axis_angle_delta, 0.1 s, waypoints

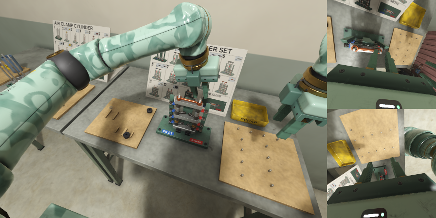R 444 -210 225, 0 0 -100, -100 7 0, 50. L 510 4 228, 17 -27 -95, -10 -96 26, 21. Base. Camera 145 22 522, 66 19 -72, 27 -96 0

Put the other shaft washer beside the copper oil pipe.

right position: 0.0 0.0 0.0; rotation: -0.58 0.24 -0.78 0.6
left position: 0.8 6.4 1.7; rotation: 0.96 0.28 0.07 0.7
base: 0.0 0.1 0.0
